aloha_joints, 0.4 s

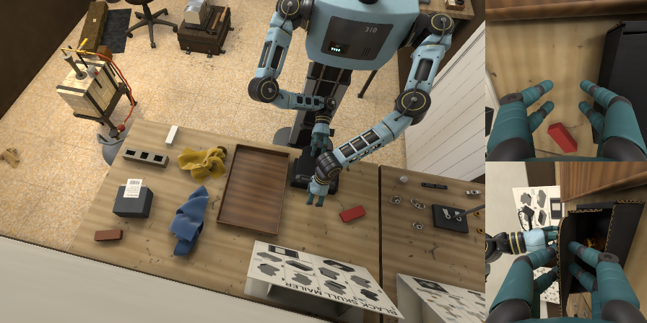R joints 58 13 -124 109 -19 -104 -60, 406 -16 118, 95 2 -32, -32 -1 -95, 2, tips 19 -8 127, 19 10 131, -19 11 131, -19 -8 128. L joints 75 -2 -109 49 -99 61 -122, 565 1 60, 18 1 -98, -98 -2 -18, 38, tips 19 28 131, 19 -26 131, -19 -27 131, -19 28 131. Torso joints 812. Base. Camera 969 -183 1054, -44 -12 -89, -24 97 -1
[1.310, -0.026, -1.906, 0.849, -1.728, 1.058, -2.129, 0.34, 0.019, 0.028, 0.131, 0.019, -0.026, 0.131, -0.019, -0.027, 0.131, -0.019, 0.028, 0.131, 1.021, 0.227, -2.169, 1.897, -0.335, -1.813, -1.050, 0.02, 0.019, -0.008, 0.127, 0.019, 0.010, 0.131, -0.019, 0.011, 0.131, -0.019, -0.008, 0.128, 0.812, 0.000, 0.000, 0.000]

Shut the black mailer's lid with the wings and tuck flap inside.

[1.310, -0.026, -1.906, 0.849, -1.728, 1.057, -2.129, 0.34, 0.019, 0.028, 0.131, 0.019, -0.027, 0.131, -0.019, -0.027, 0.131, -0.019, 0.028, 0.131, 0.977, 0.256, -2.121, 1.867, -0.531, -1.840, -1.124, 0.00, 0.019, -0.005, 0.126, 0.019, 0.009, 0.131, -0.019, 0.009, 0.131, -0.019, -0.008, 0.128, 0.812, 0.000, 0.000, 0.000]
